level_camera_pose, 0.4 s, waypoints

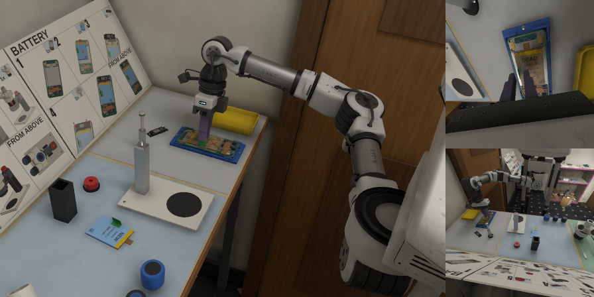R 16 670 926, -7 98 -20, 31 22 92, 17. Base. Camera 1577, 6 61 79, 100 -10 0
R504667482493598480531522592017 B500500500

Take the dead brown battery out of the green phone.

R504671481493598480531522592017
